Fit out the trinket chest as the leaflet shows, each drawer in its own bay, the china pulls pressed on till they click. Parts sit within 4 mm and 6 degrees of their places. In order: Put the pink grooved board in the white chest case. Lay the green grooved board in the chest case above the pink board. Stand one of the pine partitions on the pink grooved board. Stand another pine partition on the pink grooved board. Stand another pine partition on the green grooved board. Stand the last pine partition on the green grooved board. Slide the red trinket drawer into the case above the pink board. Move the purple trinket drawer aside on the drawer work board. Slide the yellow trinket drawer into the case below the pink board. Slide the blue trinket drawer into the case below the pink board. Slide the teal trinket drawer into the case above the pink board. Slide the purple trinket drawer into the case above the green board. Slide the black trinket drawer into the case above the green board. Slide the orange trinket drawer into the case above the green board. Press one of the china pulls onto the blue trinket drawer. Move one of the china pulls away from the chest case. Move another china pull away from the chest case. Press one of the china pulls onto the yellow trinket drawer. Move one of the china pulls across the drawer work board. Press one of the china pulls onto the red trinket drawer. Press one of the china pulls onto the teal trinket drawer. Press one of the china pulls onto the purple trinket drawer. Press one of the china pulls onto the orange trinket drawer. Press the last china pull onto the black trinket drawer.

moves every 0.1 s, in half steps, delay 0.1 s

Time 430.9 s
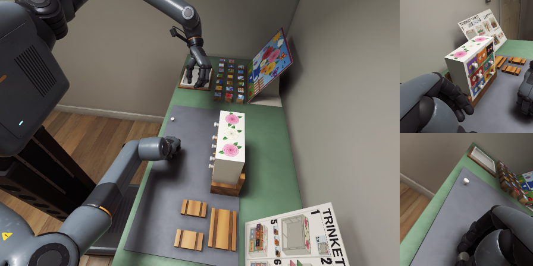C550 R477675363501600500531500595008t516534623i524558625m506558625r487540564e441601259 L501623418472591469427500568025t517474623i525433625m506433624r487460566e420544468

Rt503524490i499487494m500489494r500500497
R500502500i499487495r500500497
R500498500t503523491r500500497
R500492500r500500497
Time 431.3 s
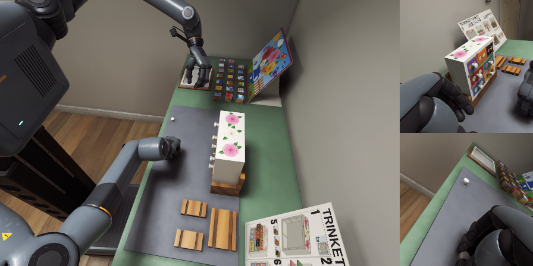C550 R477675363501600500531500595007t516534623i524558625m506558624r487540561e441601259 L501623418472591469427500568025t517474623i525433625m506433624r487460566e420544468

R500484500t503525490i499486494m500488494r500500497
R500476500
R500474500r500501498
R502478499t504525490i499487495
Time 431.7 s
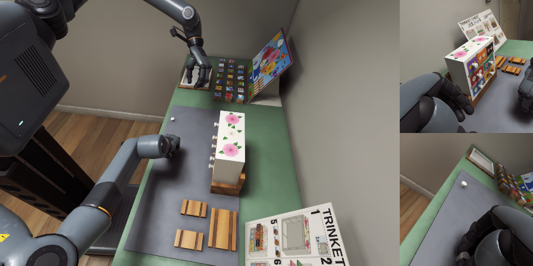C550 R477671363501600500531500595007t516534623i524557624m506558624r487540558e442599258 L501623418472591469427500568025t517474623i525433625m506433624r487460566e420544468

R500484500
R500492500r500501499
hold
hold
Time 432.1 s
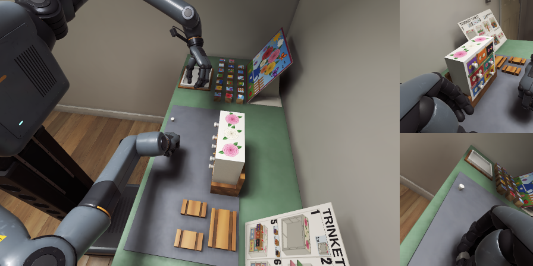C550 R477668363501600500531500595007t516534623i524558625m506558624r487542557e443598257 L501623418472591469427500568025t517474623i525433625m506433624r487460566e420544468

R508488498497500488500
R517476497492498472500
R525468494491498459500
R529462494488496451500
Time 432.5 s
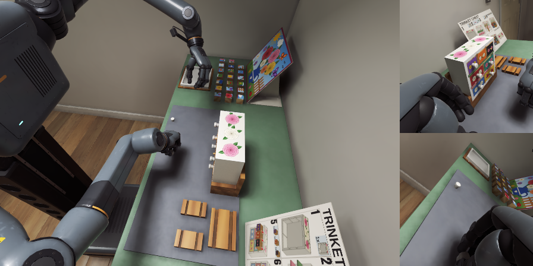C550 R481664362519598495530499595007t516534623i524558625m506558624r487542557e441600256 L501623418472591469427500568025t517474623i525433625m506433624r487460566e420544468

R532458492487496445500t504526489i499486494r500501500
R532458492486496443500t505529487i499484493m500486493
R532460492486496443500t505532485i499482492m500485492e492512502
R535460492485496441500e495510503
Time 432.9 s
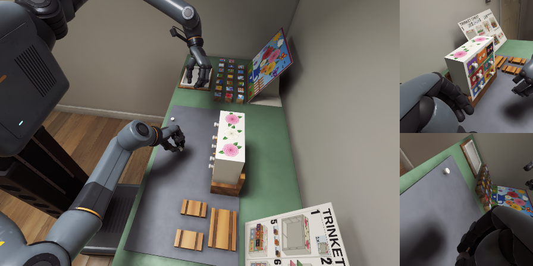C550 R489654360558581487526497596007t517534623i524558625m506558624r486543557e438603256 L501623418472591469427500568025t517474623i525433625m506433624r487460566e420545468

R537460491485496441500e493510504
R537462491486496443500e495508503
R539462490486496443500e498506504
R539462490486496443500e500504504
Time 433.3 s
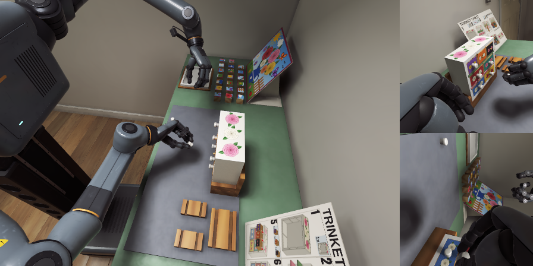C550 R499644358586547481522498597006t516535623i524558625m506558624r486543557e437604257 L501623418472591469427500568025t517474623i525433625m506433624r487460566e420545468

R540464489486496443500e505498504
R541466491488496446500e509494506
R540472492490496457500e511492507
R540478492492498468500e513490506
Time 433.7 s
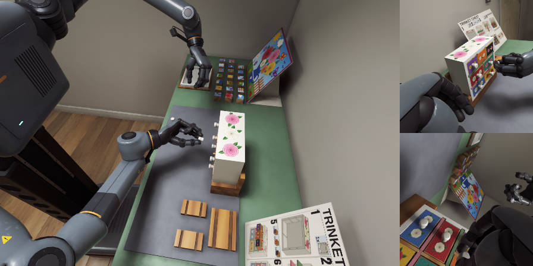C550 R508636356598509481519499598006t516535623i524558625m506558624r486543557e439603258 L501623418472591469427500568025t517474623i525433625m506433624r487460566e420544468

R536486494496498482500
R528494497
R517498497499500498500
hold
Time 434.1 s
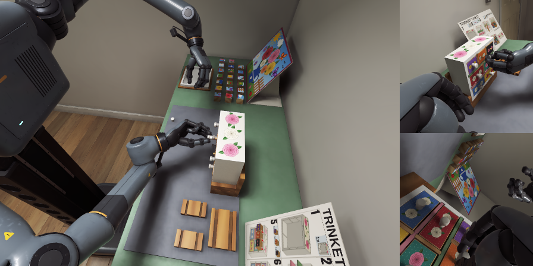C550 R514633355598500482518500598006t516535623i524558625m506558624r486543557e441602259 L501623418472591469427500568025t517474623i525433625m506433624r487460566e420544468

hold
hold
R501498502500506504500
R501498502501510506500
R503500501500508504500
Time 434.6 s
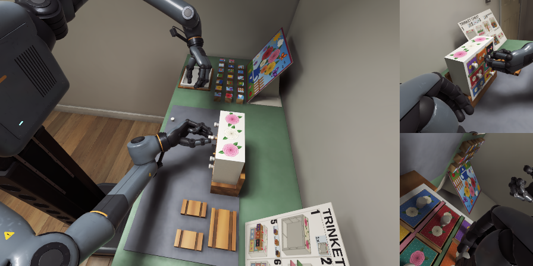C550 R514633355598502479521500598006t516535623i524558625m506558624r486543557e441603260 L501623418472591469427500568025t517474623i525433625m506433624r487460566e420544468

R504500500
R504500500
R506500499
R506500499
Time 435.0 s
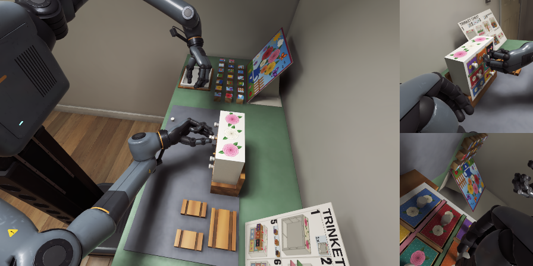C550 R515633354597504476524500597006t516535623i524558625m506558624r486543557e441603261 L501623418472591469427500568025t517474623i525433625m506433624r487460566e420544468

R506500499
hold
hold
hold
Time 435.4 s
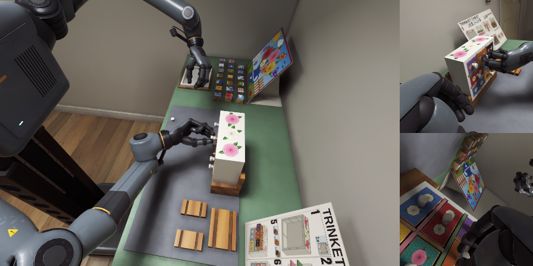C550 R516633354597503476524500597006t516535623i524558625m506558624r486543557e441603261 L501623418472591469427500568025t517474623i525433625m506433624r487460566e420544468

R496498500
R489498502
R487500501
R487502501
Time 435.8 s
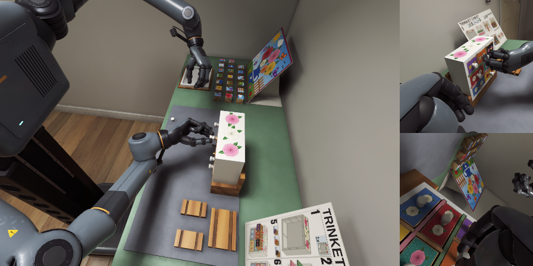C550 R515633355597503476524500597006t516535623i524558625m506558624r486543557e440604261 L501623418472591469427500568025t517474623i525433625m506433624r487460566e420545468

hold
hold
hold
R502500496500490496500
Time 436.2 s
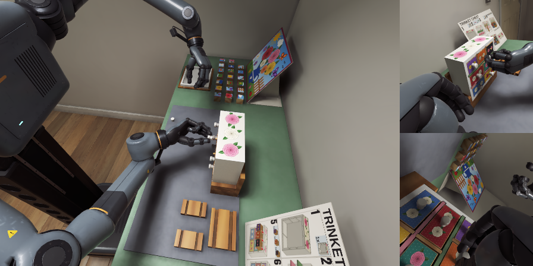C550 R514634355597503476524500597006t516535623i524558625m506558624r486543557e440604261 L501623418472591469427500568025t517474623i525433625m506433624r487460566e420544468

R506500494499482491500
R509502492499486494500
R509500495
R506498499
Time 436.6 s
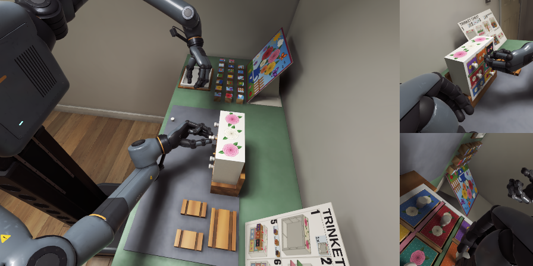C550 R515633354599499485515500599006t516535623i524558625m506558624r486543557e441601258 L501623418472591469427500568025t517474623i525433625m506433624r487460566e420545468

R506496501
hold
R501500497
R500502496
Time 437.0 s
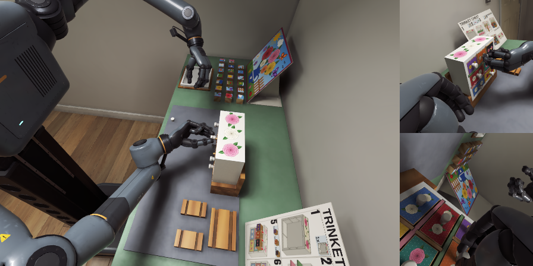C550 R516633354599499485515500599006t516535623i524558625m506558624r486543557e441601258 L501623418472591469427500568025t517474623i525433625m506433624r487460566e420544468

R500502496
R499504498
R500504500
R499504503
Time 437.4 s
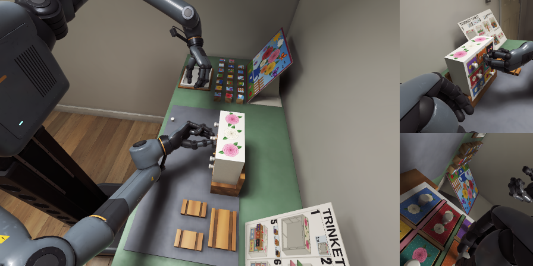C550 R516634353599499485515500599006t516535623i524558625m506558624r486543557e441601257 L501623418472591469427500568025t517474623i525433625m506433624r487460566e420545468

R500502504
R500500504
R499496503
R501494502
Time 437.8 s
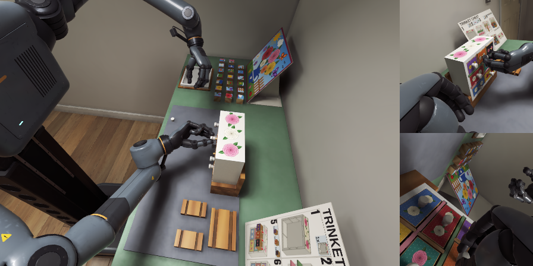C550 R516634354599499485515500599006t516535623i524558625m506558624r486543557e441601258 L501623418472591469427500568025t517474623i525433625m506433624r487460566e420544468

R500494500
R499496498
R500498496
R502502496
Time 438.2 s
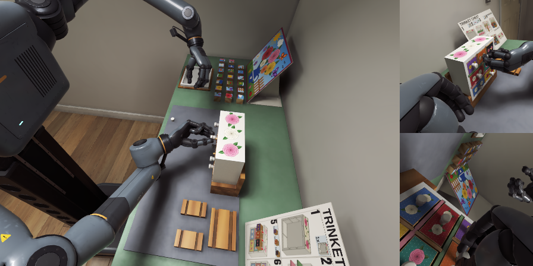C550 R516633354599499485515500599006t516535623i524558625m506558624r486543557e441601258 L501623418472591469427500568025t517474623i525433625m506433624r487460566e420544468

R503504498
hold
hold
hold
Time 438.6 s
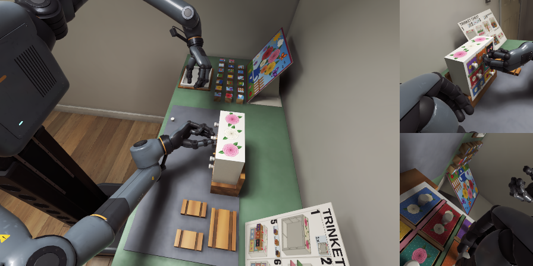C550 R517634354599499485515500599006t516535623i524558625m506558624r486543557e441601258 L501623418472591469427500568025t517474623i525433625m506433624r487460566e420545468

hold
R506500499e508492502
R512500497
R515500498
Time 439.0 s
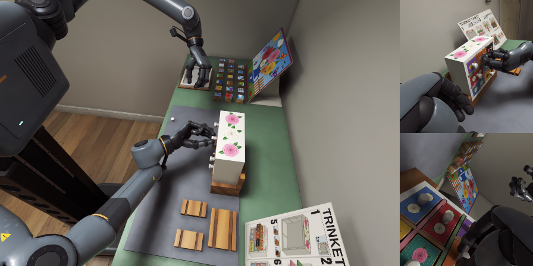C550 R517634354599499485515500599006t516534623i524557624m506558624r486543557e442600258 L501623418472591469427500568025t517474623i525433625m506433624r487460566e419545468

R517500497
R521500496
R523500495
R523500495
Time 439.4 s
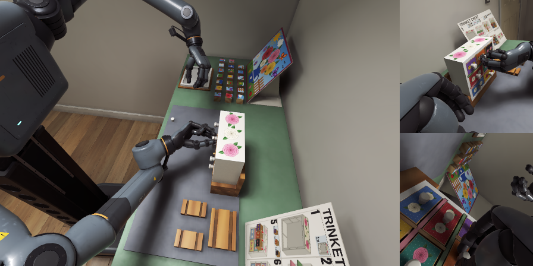C550 R518633354599499486514500599006t516534623i524557624m506557624r486543557e442600258 L500623418473591469427501568025t517474623i525433625m506433624r487460566e419545468

R523500495
hold
R521500496
R515500498
R508500498
R502500499
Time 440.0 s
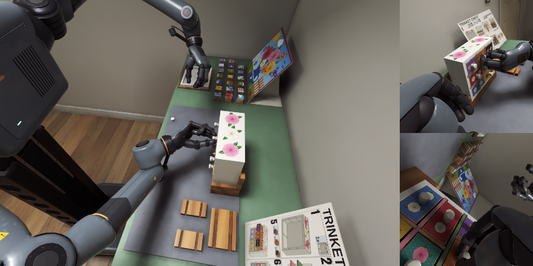C550 R518633354599499486514500599006t516534623i524557624m506557624r486543557e442600258 L500623418472591469427501568025t517474623i525433625m506433624r487460566e419545468

R496500500
R493500500
R491500501
hold
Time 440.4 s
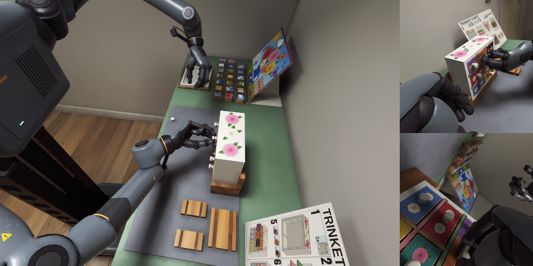C550 R517634354599499485515500599006t516534623i524557624m506557624r486543557e442600258 L501623418472591469427500568025t517474623i525433625m506433624r487460566e420545468

hold
hold
hold
R503500498
R508500498
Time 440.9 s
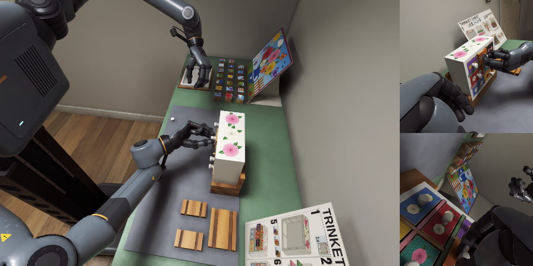C550 R517634354599499485515500599006t516534623i524557624m506557624r486543557e441600258 L501623418472591469427500568025t517474623i525433625m506433624r487460566e419545468

R508500498
R506500499
hold
hold
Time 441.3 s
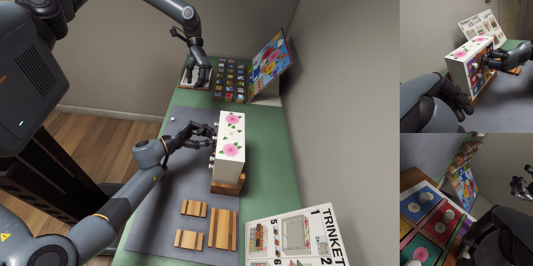C550 R518633354599499485515500599007t516534623i524557624m506557624r486543557e442600258 L501623418472591469427500568025t517474623i525433625m506433624r487460566e419545468

Rt503525490i499487495m500488494
Rt501509497i500496498m500496498
Rt500499500i500501500m500501500
Rt500499500i500501500m500501500
Rt500499500i500501500m500502500
Rt500499500i500502500m500502500
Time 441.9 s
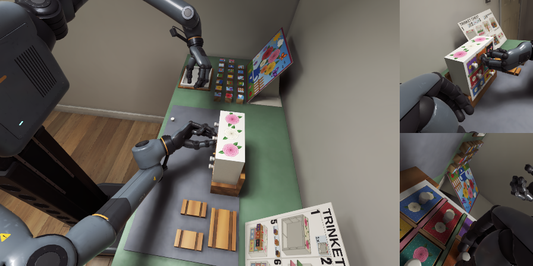C550 R518633353599499485515500599012t516531623i525560625m506560624r486543557e442600258 L501623418472591469427500568025t517474623i525433625m506433624r487460566e419545468

Rt500495500i501506500m500506500r500499502
Rt500493500i501509500m500508500r500499505
Rt501495500i501506500r500498506
Rt501499500m500503500r500498506
Rr500499505
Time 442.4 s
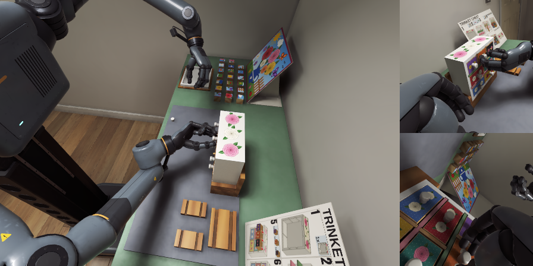C550 R518634353599499485515500599025t517525623i525567624m506567624r487541562e442600258 L501623418472591469427500568025t517474623i525433625m506433624r487460566e420545468

hold
Rr500500502
hold
hold
R483498503501502502500 L472510501502506496500t500502500i500497500m500497500
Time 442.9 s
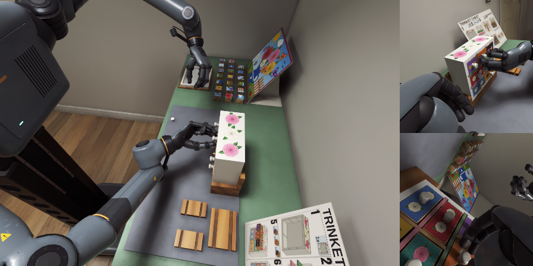C550 R518634353599499485515500599025t517526623i525567624m506568624r487540566e442600258 L501623418472591469427500568025t517474623i525433625m506433624r487460566e419545468

R465498508501504506500 L444524501507512489500
R452494511502508515500e489512502 L424540502511518484500
R449488513505514523500e491516508 L412558502513524480500
R456484516508522535500e494522520 L417578499516528476500
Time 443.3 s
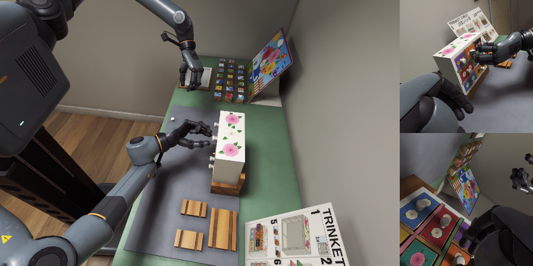C550 R510633355598508481519500598025t517526623i525567624m506568624r487540566e439603258 L488630418478595478434502575030t517476623i526430625m506430624r487460566e410542470

R466480517509528546500e499524533 L430592496518530475500
R480476513511532548500 L449600494518530475500
R487472506513534548500 L467604492517528478500
R497468495515536547500 L483590492513522483500
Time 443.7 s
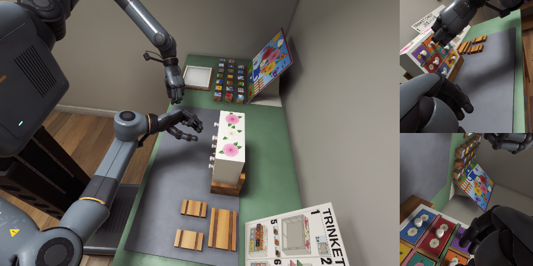C550 R503630357584540463539502592025t517526623i525567624m506568624r487540566e440608266 L475651418493600494453502588030t517476623i526430625m506430624r487460566e411546471

R505466485518536545500 L496570493509516488500
R514464473522536543500 L500538496505508492500
R518462461525534541500 L500510500502502496500e506500499
R519462446530534538500 Le502494499
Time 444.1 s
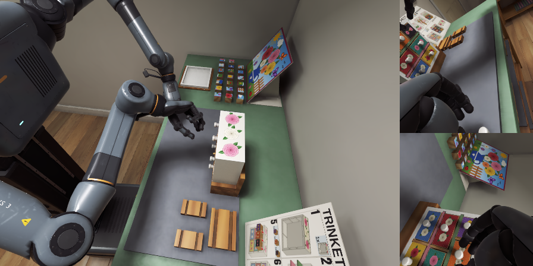C550 R504623353553571454561506579025t517526623i525568624m506568624r487540566e441609273 L474664417501600500462500593030t517476623i526430625m506430624r487460566e415551471

R516468434535534535500
R512474420539532532500e474514469
R505480412541530529500
R493488405545526527500
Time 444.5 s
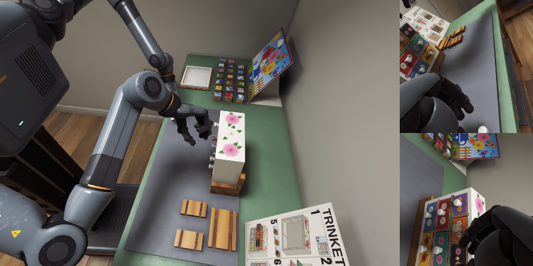C550 R505617338522592468577504564025t517526623i525568624m506568624r487540566e435613267 L474664418501600500462500593030t517476623i526430625m506430624r487460566e415551471

R480496402547522527500
R465504397547520527500
R454512395549518526500
R445518400549514526500
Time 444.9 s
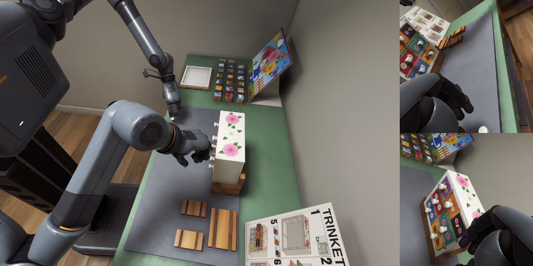C550 R499618317499600502586500551025t517526623i525568624m506568624r487540566e415621258 L474664418501600500462500593030t517476623i526430625m506430624r487460566e415551471

R441522407545510524500
R446522423536506520500
R458518444527502516500e441514508 L500500500
R477510470515500509500
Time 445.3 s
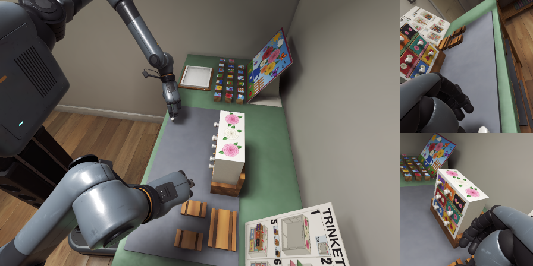C550 R486622300485593534589498545025t517526623i525567624m506568624r487540566e396626257 L474663417501600500462500593030t517476623i526430625m506430624r487460566e415550471

R495504491505500504500
hold
hold
R500500500
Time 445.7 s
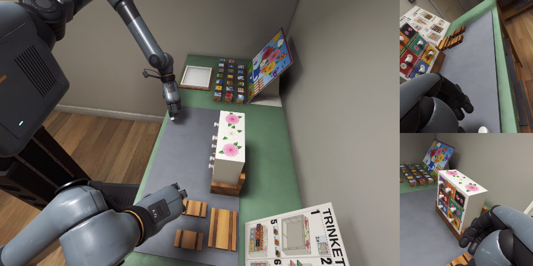C550 R484623298482591538589499545025t517526623i525568624m506568624r487540566e395626258 L474664418501600500462500593030t517476623i526430625m506430624r487460566e415550471

hold
hold
L502500499
hold
hold
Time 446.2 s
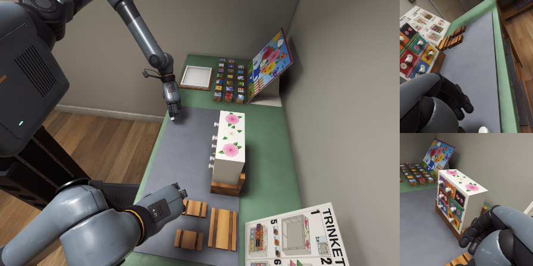C550 R484623298482591538589499545025t517526623i525568624m506568624r487540566e395626258 L474664417501600500462500593030t517476623i526430625m506430624r487460566e415551471

hold
L500516500
L500534500
R500500500 L500544500
L501544502
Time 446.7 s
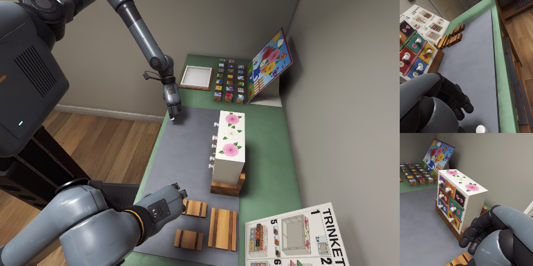C550 R484623298482591538589499545025t517526623i525568624m506568624r487540566e395626258 L474668417501600500462500593030t517476623i526430625m506430624r487460566e418554470

L500536500
L499524498
L497512499
hold
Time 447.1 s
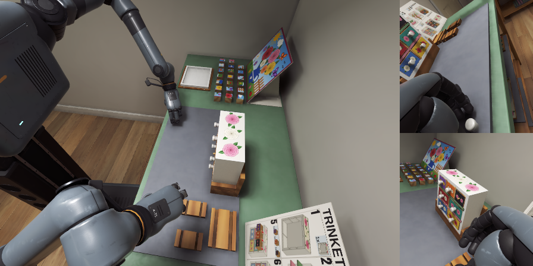C550 R484623298482591538589499545025t517526623i525568624m506568624r487540566e395626258 L474675417501600500462500593030t517476623i526430625m506430624r487460566e420558470

hold
Lt500498500i500504500m500503500
Lt500495500i499506500m500505500
Li499506499m500505500
Lt500496500i499506499m500505500
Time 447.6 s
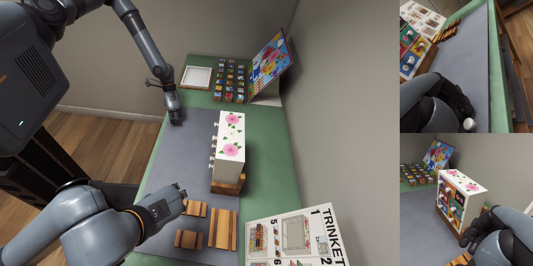C550 R484623298482591538589499545025t517526623i525568624m506568624r487540566e395626258 L474676417501600500462500593023t517473623i525434625m506433625r487460566e420558470

Lt500497500i499505500m500505500
Lt500497500m500505500
Lt500497500i500504500m500505500
Lt500496500i499505500m500505500
